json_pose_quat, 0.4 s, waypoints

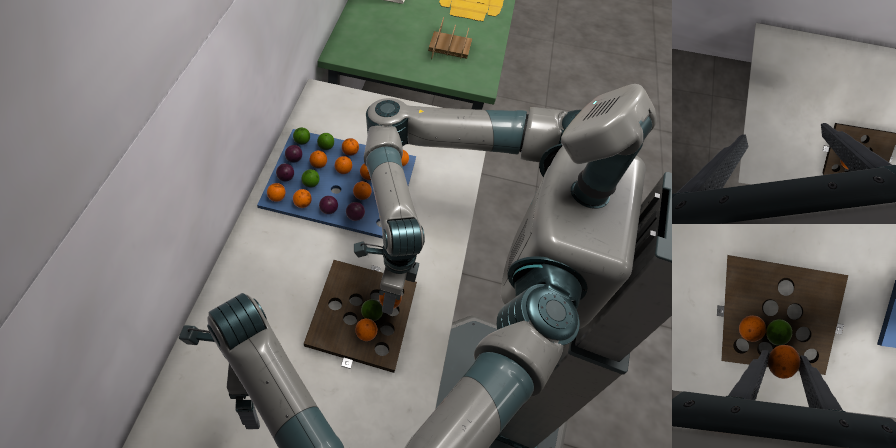R 351 137 899, 0 -1 -100, 12 -99 1, 53. L 502 505 1073, 0 0 -100, 41 -91 0, 128. Camera 244 782 2079, 21 -54 -81, -92 -40 2
{"right": {"position": [0.351, 0.137, 0.899], "rotation": [0.006, 0.998, 0.058, -0.001], "gripper": 0.053}, "left": {"position": [0.502, 0.505, 1.073], "rotation": [0.000, -0.977, -0.211, 0.001], "gripper": 0.128}}

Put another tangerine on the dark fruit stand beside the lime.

{"right": {"position": [0.335, 0.178, 0.872], "rotation": [0.001, 0.998, 0.058, 0.001], "gripper": 0.052}}
